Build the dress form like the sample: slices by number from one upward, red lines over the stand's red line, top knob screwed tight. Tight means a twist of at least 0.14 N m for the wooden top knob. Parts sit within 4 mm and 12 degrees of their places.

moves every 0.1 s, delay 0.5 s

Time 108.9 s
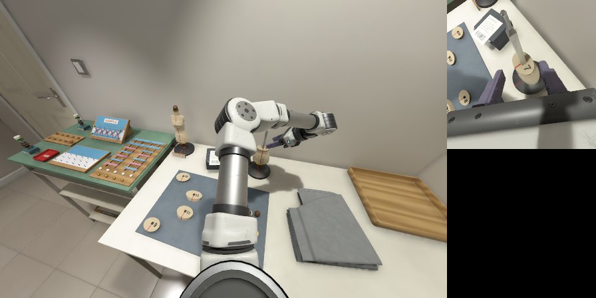C541 R557614387446570547566501575059e511551326 E509540

R488506483500533500500
R487508482500534500500
R485511481499534500500
R484512480499533500500
R483514479499533500500
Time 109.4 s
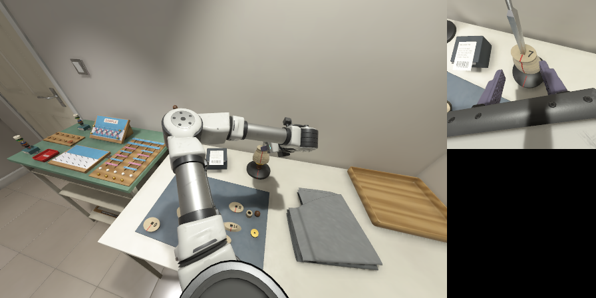C541 R553615379485571569598500521059e478556324 E509540

R482516478499533500500e459503456
R482516479500531500500e469495459
R482515480500528500500
R482516481499526500500
R482517483500524500500e482513477
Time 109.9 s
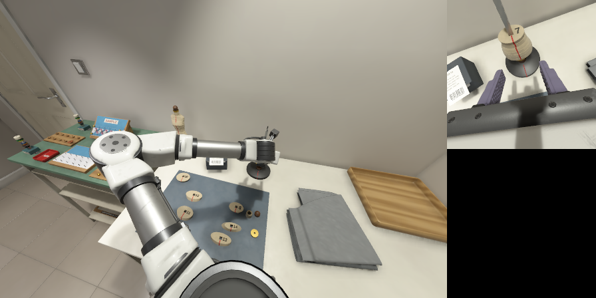C541 R545620368528571565591501459059e447561307 E509540

R482517483500523500500e475550479
R479521479500524500500e476570477
R475527475500528500500e482569476
R473531471500531500500e490561478
R472533469500532500500e496547483
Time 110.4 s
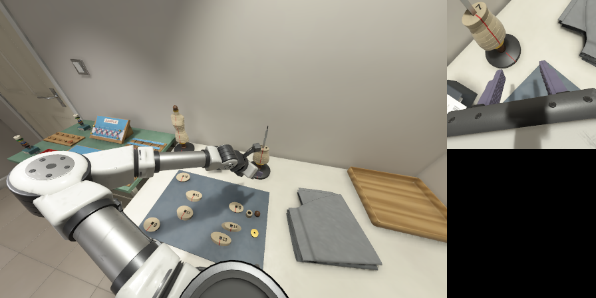C541 R535629357557571541558500419059e431558287 E509540

R473533471500530500500
R477528477500526501500
R483520483500521501500
R490511489500515501500
R496505495500509501500
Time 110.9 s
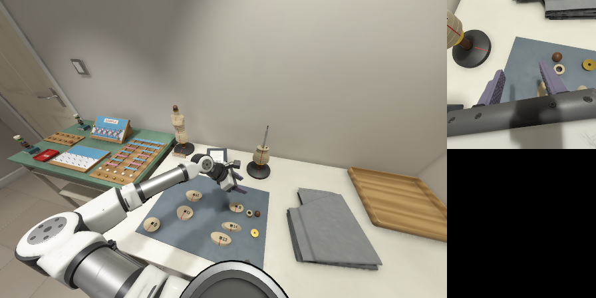C541 R522642344570571508512500401059e421590274 E509540

hold
hold
hold
R503505499
R506511498
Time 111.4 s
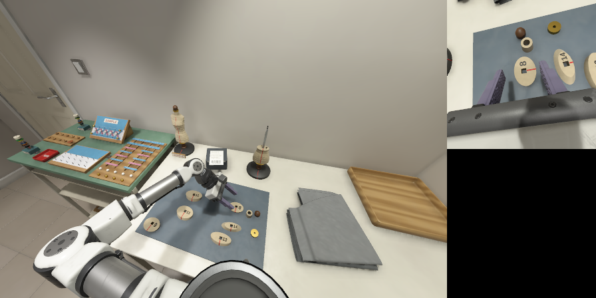C541 R513653334569570481473500404059e421601272 E509540

R509518497
R511523496
R508521497
R504515498
R501508500
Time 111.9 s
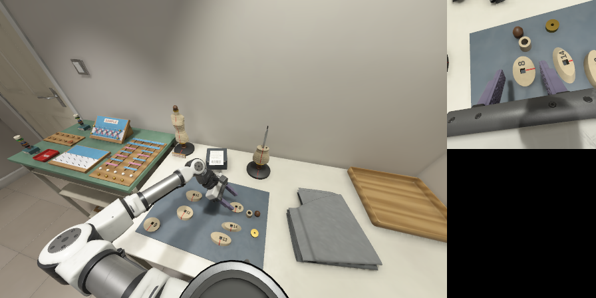C541 R514654334568571480472500404059e422601273 E509540

hold
hold
hold
R500500500500500500460
R500500500500500500460
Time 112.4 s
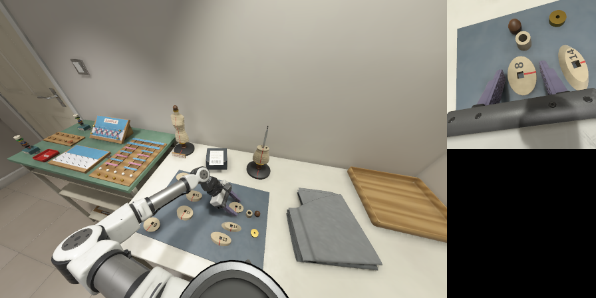C541 R518664332568571480472500404059e424606274 E509540

R500500500500500500460
R500500500500500500460
R500500500500500500490
R500500500500500500490
R500496500500500500490
R500491500
R501483502
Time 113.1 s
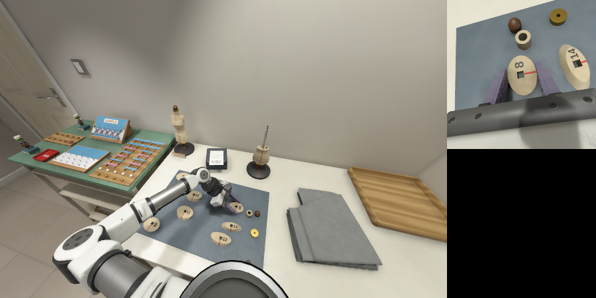C541 R518664332568571480472500404046e424607274 E509540

R503475506
R508469514
R514466523
R517463529
R519461530
R518460529
